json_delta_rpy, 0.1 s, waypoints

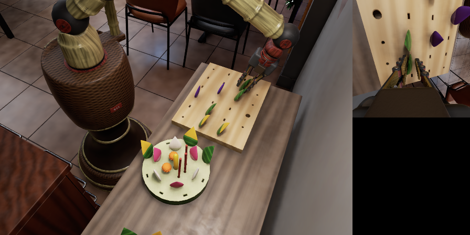R 558 434 878, -29 -11 -95, -89 -33 31, 23. Base. Camera 935 -266 1640, -46 39 -80, 66 75 -1

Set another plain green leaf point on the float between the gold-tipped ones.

{"arm": {"position": {"x": -0.1, "y": 0.3, "z": -0.9}, "rotation": {"roll": -0.1, "pitch": -0.1, "yaw": -0.1}, "grip": 0.08}, "base": {"forward": 0.9, "left": 0.4, "turn_left": 0.0}}
